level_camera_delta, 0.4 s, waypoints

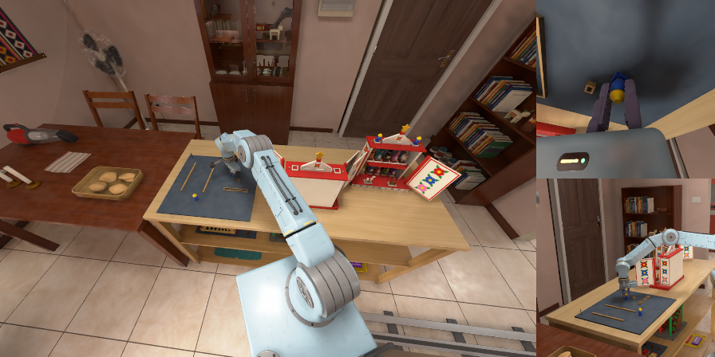R -204 731 689, 0 100 -1, -60 1 80, 18. Base. Head -19 49. Camera 770, 0 76 65, 100 0 0

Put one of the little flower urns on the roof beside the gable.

R511426497500500500482 B500500500
